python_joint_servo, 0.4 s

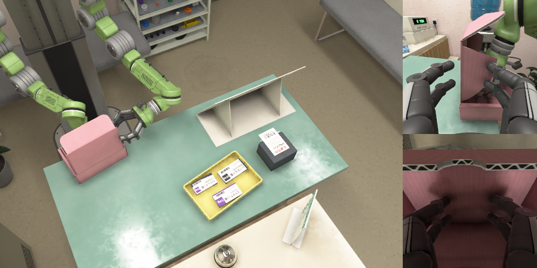R joints -25 -15 49 74 34 -114 -39, 487 -25 872, 25 5 -97, -18 98 1, 63, tips 18 -40 146, 18 39 146, -18 40 147, -18 -41 146. L joints 19 -17 74 27 120 -121 35, 512 86 1011, 17 -97 -18, -99 -17 0, 53, tips 18 35 147, 18 -34 147, -18 -34 146, -18 34 147. Torso joints 754. Base. Camera 1343 -23 2266, -46 26 -85, 46 89 3
right.servo_j([-0.430, -0.268, 0.852, 1.292, 0.599, -1.984, -0.677])
right.gripper.move(0.063)
right.move_thumb(0.018, -0.040, 0.146)
right.move_index(0.018, 0.039, 0.146)
right.move_middle(-0.018, 0.040, 0.147)
right.move_ring(-0.018, -0.041, 0.146)
left.servo_j([0.324, -0.294, 1.294, 0.480, 2.100, -2.107, 0.603])
left.gripper.move(0.053)
left.move_thumb(0.018, 0.035, 0.147)
left.move_index(0.018, -0.034, 0.147)
left.move_middle(-0.018, -0.034, 0.146)
left.move_ring(-0.018, 0.034, 0.147)
torso.move(0.754)
base.move(0.000, 0.000, 0.000)

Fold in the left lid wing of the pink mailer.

right.servo_j([-0.441, -0.262, 0.816, 1.282, 0.549, -1.935, -0.688])
right.gripper.move(0.075)
right.move_thumb(0.018, -0.040, 0.147)
right.move_index(0.018, 0.050, 0.149)
left.servo_j([0.286, -0.266, 1.270, 0.475, 2.082, -2.065, 0.584])
left.gripper.move(0.038)
left.move_thumb(0.018, 0.027, 0.147)
left.move_index(0.018, -0.026, 0.147)
left.move_middle(-0.018, -0.026, 0.147)
left.move_ring(-0.018, 0.026, 0.147)
torso.move(0.753)
